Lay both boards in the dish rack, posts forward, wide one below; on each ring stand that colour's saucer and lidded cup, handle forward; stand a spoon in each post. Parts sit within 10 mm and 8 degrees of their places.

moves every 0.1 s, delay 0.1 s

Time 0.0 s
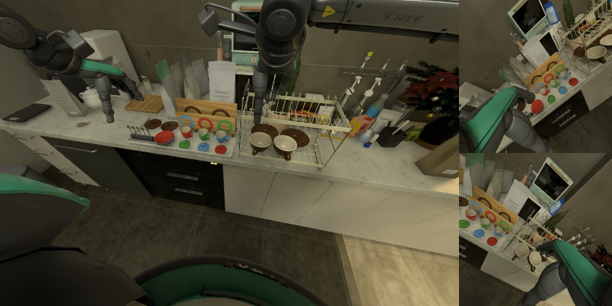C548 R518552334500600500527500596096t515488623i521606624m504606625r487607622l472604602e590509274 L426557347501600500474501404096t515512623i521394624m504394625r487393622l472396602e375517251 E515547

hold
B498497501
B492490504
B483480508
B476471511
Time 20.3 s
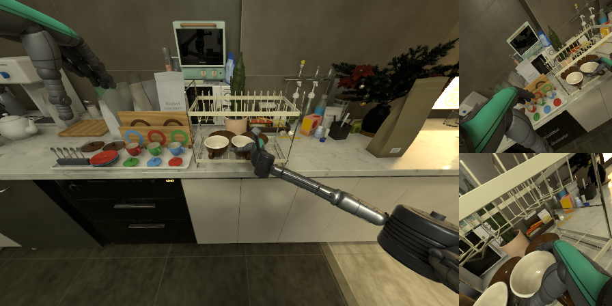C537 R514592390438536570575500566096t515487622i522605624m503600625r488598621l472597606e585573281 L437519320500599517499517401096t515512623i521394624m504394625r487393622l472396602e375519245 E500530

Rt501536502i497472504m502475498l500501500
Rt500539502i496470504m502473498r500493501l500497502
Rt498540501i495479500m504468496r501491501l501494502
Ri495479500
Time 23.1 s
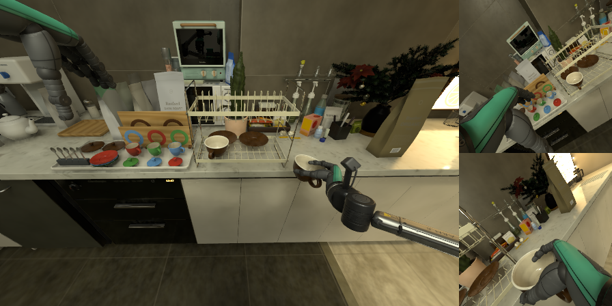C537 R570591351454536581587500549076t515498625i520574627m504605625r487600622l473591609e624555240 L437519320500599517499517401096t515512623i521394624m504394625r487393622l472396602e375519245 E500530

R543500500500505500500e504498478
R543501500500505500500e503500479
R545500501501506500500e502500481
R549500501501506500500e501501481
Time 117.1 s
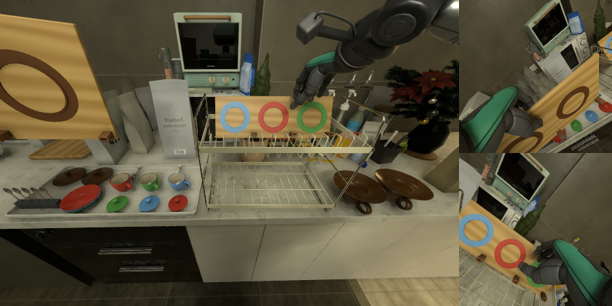C537 R547534346499597525501475597036t554550617i524605623m503597630r486585625l470575609e613522263 L399500312500600509499509400002t515463625i520445625m504447625r488449620l473445608e374521239 E500530

Rt495545463i502523483m501539478l491540478
Rt488525480i501509492m501517486l496522484 Lr501504498
Rt492508495i499500501m500503497
Rt498493507i494478517m499483511r500492506l501500500
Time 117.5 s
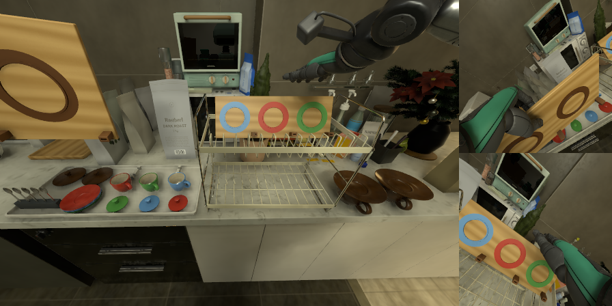C537 R547534346499597525501475597027t560602575i526640601m504649607r483640602l461619589e613522263 L399500312500600509499509400002t515463625i520445625m504447625r488449620l473445608e373521239 E500530

Rt494479513i490445527m499430516r502452519l502483511
Rt484465511i493423519m501403483r505412498l510440510
Rt471457501i498432504m503423455r507416459l515425481
Rt473465494i501461496m502468455r506454451l513445461
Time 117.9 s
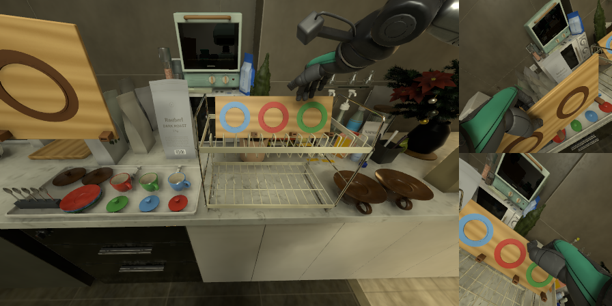C537 R547534346499597525501475597000t542568588i516562628m505550596r488550600l469557597e613522263 L399500312500600509499509400002t515463625i520445625m504447624r488450620l473445608e373521239 E500530

Rt480477493i501487497m501494478l509481466
Rt492490496r500499492
Rt497497498i500498499r500500494l501499494
R501507502501500499500t498498498l500500496
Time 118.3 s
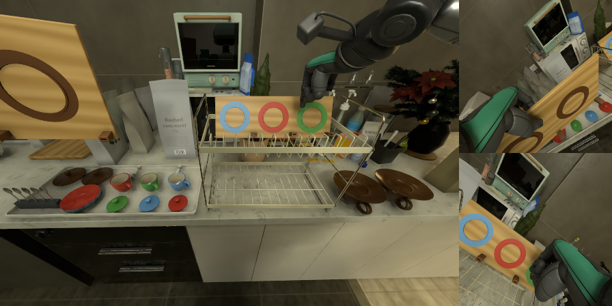C537 R547534346499597525501475597000t523546582i517549625m506544574r490540570l478538563e613522263 L399500312500600509499509400002t515463625i520445625m504447624r488450620l473445608e373521239 E500530

R502520506503500499500l500501497
R503533510505500500500i500498500
R504540512506500500500e507514494
R503537511505500500500
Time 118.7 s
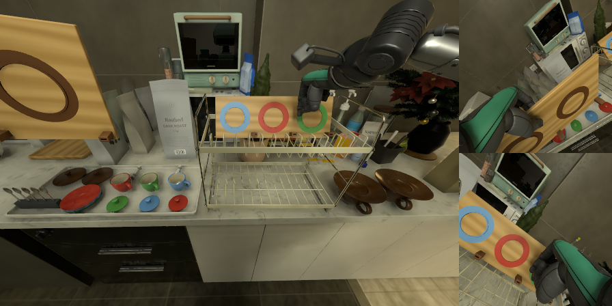C537 R548543350500595530501470595000t521544580i517547624m506544574r490540566l478539559e615525263 L399500312500600509499509400002t515463625i520445625m504447624r488450620l473445608e374521239 E500530

R502529508i500501500
R500518505501500500500
R500508502
Ri500499500
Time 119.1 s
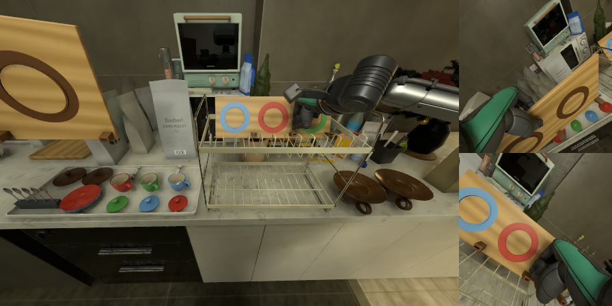C537 R548553353500594533501467594000t521544580i517547624m506544574r490540566l478539559e616529262 L399500312500600509499509400002t515463625i520445625m504447624r488450620l473445608e373521239 E500530

hold
Ri500499500
Ri500501500
R500501500
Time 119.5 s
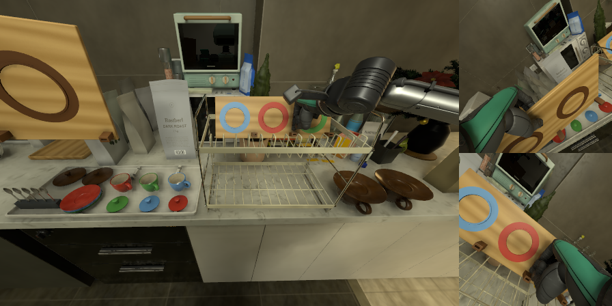C537 R548553353500594533501467594000t521544580i517547624m506544574r490540566l478539559e616529262 L399500312500600509499509400002t515463625i520445625m504447624r488450620l473445608e373521239 E500530

R500503500
R500505500
R501504499i500502501
R501504499
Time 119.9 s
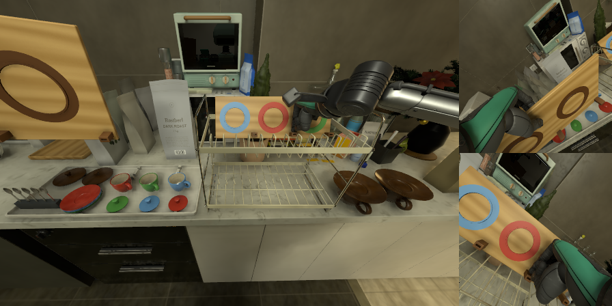C537 R548555353500594533501467594000t521544580i518546624m506544574r490540566l478539559e616530262 L399500312500600509499509400002t515463625i520445625m504447624r488450620l473445608e373521239 E500530

R500504499
R500500500i499501500
Ri499501500
hold
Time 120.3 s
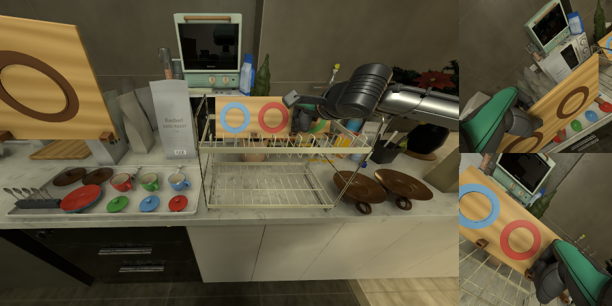C537 R548555353500594533501467594000t521544580i517547624m506544574r490540566l478539559e616530262 L399500312500600509499509400002t515463625i520445625m504447624r488450620l473445608e373521239 E500530

Ri499503501
Ri499503501
hold
hold
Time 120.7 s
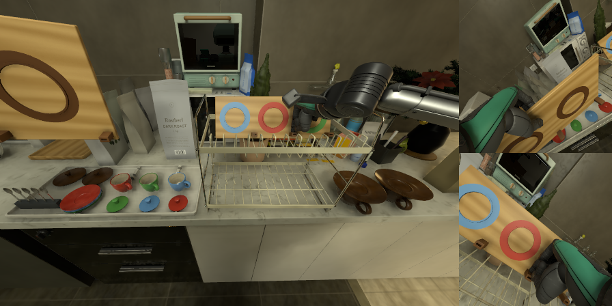C537 R548555353500594533501467594000t521544580i517548625m506544574r490540566l478539559e616530262 L399500312500600509499509400002t515463625i520445625m504447624r488450620l473445608e373521239 E500530

R501500499498500500500
R500501496495500500500
R500501494492500500500
R500501492491500500500
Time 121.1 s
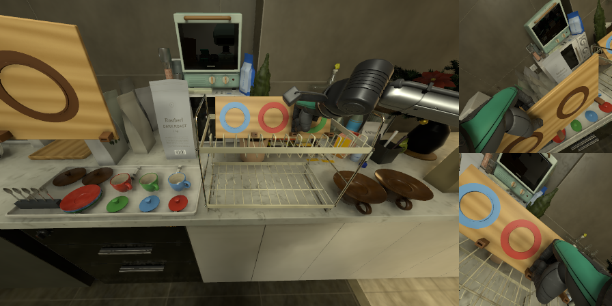C537 R548555352500596529501471596000t521544580i517551625m506544574r490540566l478539559e616530262 L399500312500600509499509400002t515463625i520445625m504447624r488450620l473445608e374521239 E500530

R500501492491500500500
R500501491491500500500i500497499
R500501491491500500500
R500502490491500500500i501493498
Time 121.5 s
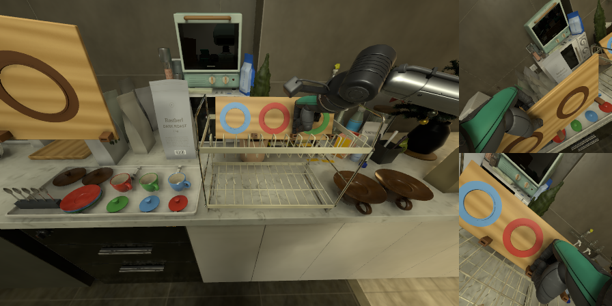C537 R548555348500598518501482598000t521544580i516555626m506543574r490540566l478539559e615528264 L399500312500600509499509400002t515463625i520445625m504447624r488450620l473445608e374521239 E500530

R501502490490500500500i501491497
R501503490490500500500i502490497
R501503490490500500500i502489497
R500502490490500500500i502491497
